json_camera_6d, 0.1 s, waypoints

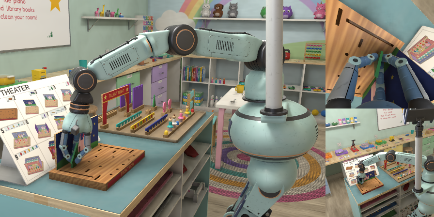R -281 156 1063, -15 97 17, -93 -20 32, 3, tips 0 -13 147, 6 5 146, -6 5 146. Base. Camera 476, 2 -97 -25
{"arm": {"position": [-0.281, 0.156, 1.063], "rotation": [-0.346, 0.108, -0.932, -0.926, -0.199, 0.321], "gripper": 0.003, "thumb": [0.000, -0.013, 0.147], "index": [0.006, 0.005, 0.146], "middle": [-0.006, 0.005, 0.146]}, "base": [0.000, 0.000, 0.000]}

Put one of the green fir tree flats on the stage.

{"arm": {"position": [-0.283, 0.158, 1.064], "rotation": [-0.343, 0.109, -0.933, -0.923, -0.223, 0.314], "gripper": 0.000, "thumb": [0.000, -0.005, 0.143], "index": [-0.001, -0.001, 0.141], "middle": [0.001, -0.001, 0.141]}, "base": [0.000, 0.000, -0.001]}
